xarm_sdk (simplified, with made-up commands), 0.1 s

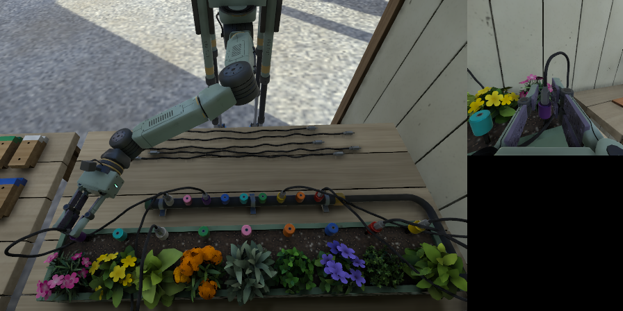R 949 -402 175, 95 -30 0, -30 -95 0, 24. Base. Camera 1123 -18 716, -56 -1 -83, 1 100 -2
arm.set_servo_cartesian([948.8, -402.3, 175.2, 161.7, -89.7, 0.7])
arm.set_gripper_position(169)
base.move(0.0, 0.0, 0.0)

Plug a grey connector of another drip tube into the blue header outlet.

arm.set_servo_cartesian([942.2, -400.0, 182.2, 101.8, -88.4, 60.6])
base.move(0.0, 0.2, 0.0)
